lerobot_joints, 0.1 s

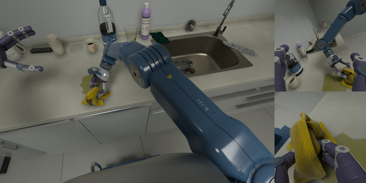R joints 105 -22 45 49 -76 -32, 571 120 876, -37 57 -74, 84 54 -1, 10, tips 0 -34 145, 12 -7 143, -12 -7 142. L joints 138 39 77 54 -88 -58, 600 260 1146, 17 -98 -6, -89 -13 -43, 126, tips 0 75 145, 12 -74 147, -12 -74 147. Torso joints 685. Camera 148 -16 1436, 56 -13 -82, -22 -98 0
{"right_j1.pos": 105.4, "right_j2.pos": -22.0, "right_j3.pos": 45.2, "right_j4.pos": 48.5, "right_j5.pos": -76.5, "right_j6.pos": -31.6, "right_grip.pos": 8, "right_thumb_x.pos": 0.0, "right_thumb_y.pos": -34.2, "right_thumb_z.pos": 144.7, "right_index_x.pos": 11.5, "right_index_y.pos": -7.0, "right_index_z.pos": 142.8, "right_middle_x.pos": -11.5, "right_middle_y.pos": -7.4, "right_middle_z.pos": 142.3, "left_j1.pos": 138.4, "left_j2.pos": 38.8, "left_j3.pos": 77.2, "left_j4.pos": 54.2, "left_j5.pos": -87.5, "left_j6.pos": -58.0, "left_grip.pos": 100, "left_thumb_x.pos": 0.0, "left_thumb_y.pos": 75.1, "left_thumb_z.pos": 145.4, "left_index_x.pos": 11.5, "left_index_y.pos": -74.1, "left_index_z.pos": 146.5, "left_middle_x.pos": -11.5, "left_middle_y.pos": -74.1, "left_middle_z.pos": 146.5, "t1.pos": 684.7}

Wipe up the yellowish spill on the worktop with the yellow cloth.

{"right_j1.pos": 105.0, "right_j2.pos": -21.8, "right_j3.pos": 44.5, "right_j4.pos": 48.4, "right_j5.pos": -74.5, "right_j6.pos": -29.7, "right_grip.pos": 0, "right_thumb_x.pos": 0.0, "right_thumb_y.pos": -7.2, "right_thumb_z.pos": 135.6, "right_index_x.pos": 11.5, "right_index_y.pos": -22.4, "right_index_z.pos": 132.8, "right_middle_x.pos": -11.5, "right_middle_y.pos": -22.7, "right_middle_z.pos": 132.3, "left_j1.pos": 138.1, "left_j2.pos": 38.6, "left_j3.pos": 76.8, "left_j4.pos": 54.4, "left_j5.pos": -87.7, "left_j6.pos": -57.9, "left_grip.pos": 100, "left_thumb_x.pos": 0.0, "left_thumb_y.pos": 75.1, "left_thumb_z.pos": 145.4, "left_index_x.pos": 11.5, "left_index_y.pos": -74.1, "left_index_z.pos": 146.5, "left_middle_x.pos": -11.5, "left_middle_y.pos": -74.1, "left_middle_z.pos": 146.5, "t1.pos": 684.3}
